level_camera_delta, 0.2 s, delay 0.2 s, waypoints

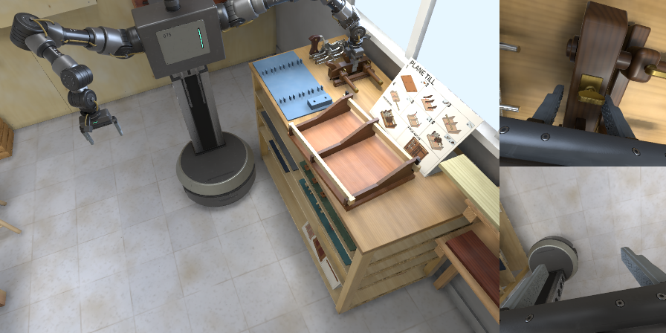R -688 1002 972, 0 100 0, -94 0 -34, 110. L 427 1163 1528, 0 100 0, 33 0 -94, 56. Base. Camera 1216, -7 79 61, 100 9 0

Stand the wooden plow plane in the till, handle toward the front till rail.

R500500500 L500499500499500500460 B499500500
